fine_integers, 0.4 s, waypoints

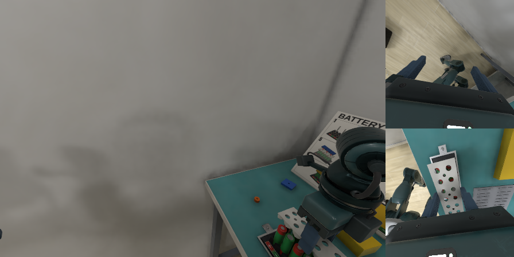R 347 -177 120, 0 0 -100, 54 -84 0, 49. L 141 469 141, 0 0 -100, 87 -50 0, 110. Base. Head 14 25. Camera 119 22 446, 88 22 -42, 24 -97 0
34677,-17748,11995,30150,8789,-59,4950,14077,46873,14053,-27188,-15698,36,11000,0,0,0,2445,4328

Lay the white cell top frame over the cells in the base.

34710,-17717,11785,30165,8800,-79,3970,14082,46864,14047,-27185,-15694,38,11000,-17,-5,0,2445,4328
